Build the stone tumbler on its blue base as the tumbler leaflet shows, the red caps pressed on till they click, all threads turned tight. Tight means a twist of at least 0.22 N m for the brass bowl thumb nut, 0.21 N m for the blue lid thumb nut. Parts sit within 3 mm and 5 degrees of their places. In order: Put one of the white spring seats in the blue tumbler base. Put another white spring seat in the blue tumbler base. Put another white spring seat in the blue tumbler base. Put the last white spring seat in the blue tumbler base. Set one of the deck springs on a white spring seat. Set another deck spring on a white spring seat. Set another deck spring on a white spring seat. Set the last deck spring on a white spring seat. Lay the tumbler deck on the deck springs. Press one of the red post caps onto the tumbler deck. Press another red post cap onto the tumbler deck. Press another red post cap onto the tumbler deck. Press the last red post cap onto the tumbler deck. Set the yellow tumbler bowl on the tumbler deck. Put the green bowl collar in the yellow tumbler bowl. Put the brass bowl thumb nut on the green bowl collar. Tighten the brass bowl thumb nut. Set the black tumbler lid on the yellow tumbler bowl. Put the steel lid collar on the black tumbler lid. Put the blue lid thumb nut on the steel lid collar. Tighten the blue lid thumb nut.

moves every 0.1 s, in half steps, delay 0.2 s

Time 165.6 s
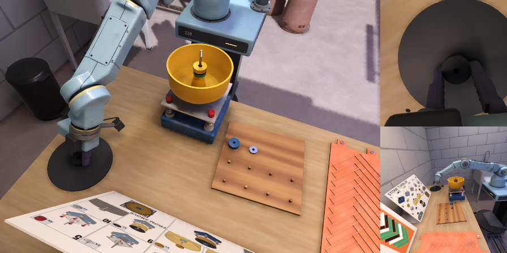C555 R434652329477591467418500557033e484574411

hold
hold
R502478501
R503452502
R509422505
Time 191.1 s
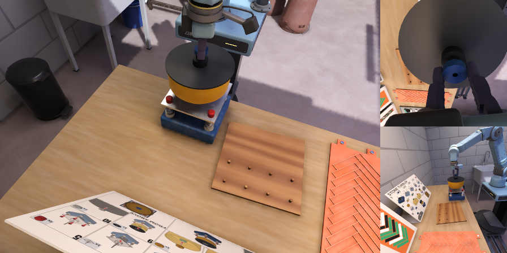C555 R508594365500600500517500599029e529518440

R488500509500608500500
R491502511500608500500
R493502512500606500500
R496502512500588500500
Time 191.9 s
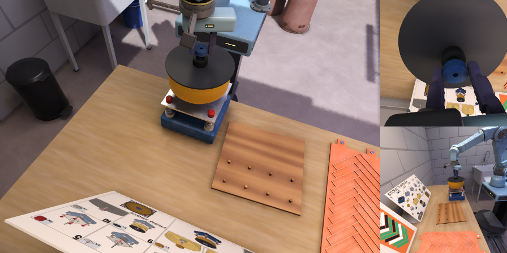C555 R505594369500600500600500501035e540520439

hold
R498500499500492500500
R494500498500478500500
R493500492500446500500
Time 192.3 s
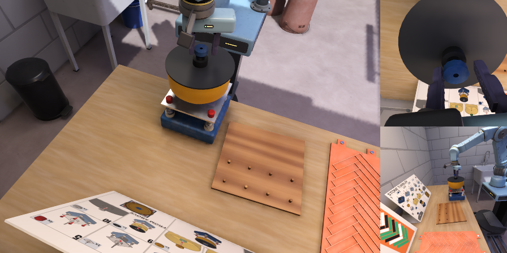C555 R505595369500600500600500500039e540520439

R499500484500412500500
R506500482500392500500
R511498483500384500500
R514498488500386500500
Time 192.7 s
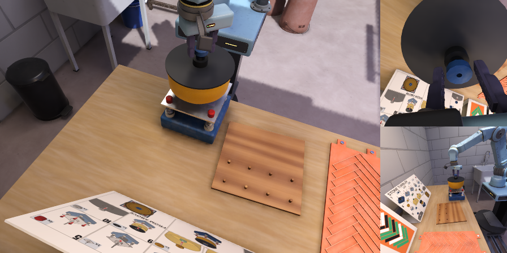C555 R504595366500600500588500548039e536519439

R515500491500386500500
R518500493500384500500
R520500497500386500500
R519500502500386500500
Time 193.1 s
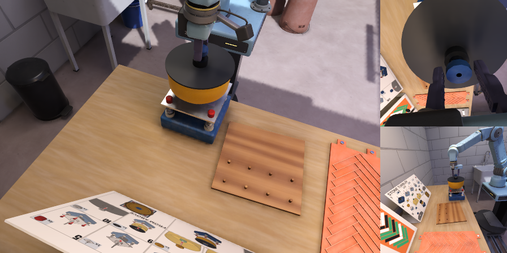C555 R507594364500600500520500598039e530519439

R517500508502388501500
R515500509502386501500
R514500511500386500500
R511500516501388498500
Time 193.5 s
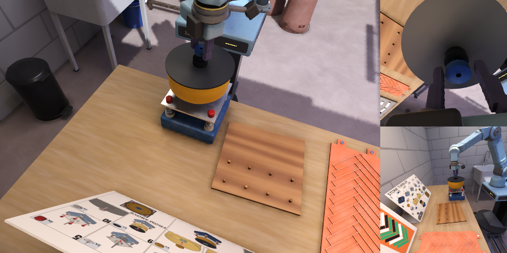C555 R511594365500600500438500579039e525517441

R507500518500390500500
R504500518500392500500
R499500517500390500500
R495500516500394500500
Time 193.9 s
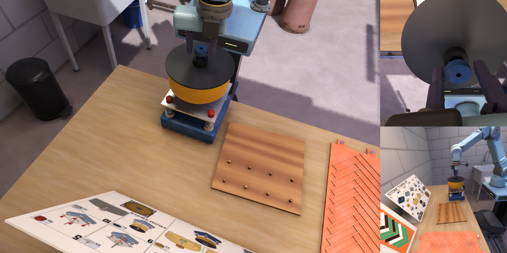C555 R513595368500600500400500506039e521515444

R493500515500396500500
R492500514500396500500
R486500512500398500500
R484500508500398500500
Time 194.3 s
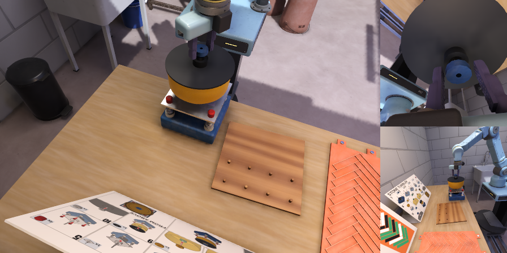C555 R512594372500600500427500431039e515514448

R484500505500398500500
R483500502500396500500
R483500499500394500500
R485500496500396500500
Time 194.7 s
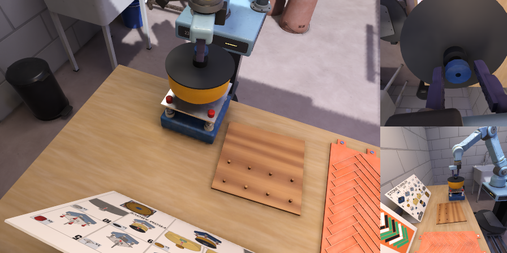C555 R508594373500600500497500400039e510514449

R489500494500414500500
R491500493500434500496
R496500492501460498500
R501500496501486498463
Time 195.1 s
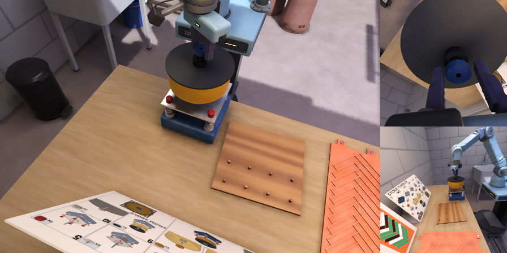C555 R506594373500600500563500422039e504515449

R504500498500498500500
hold
hold
hold
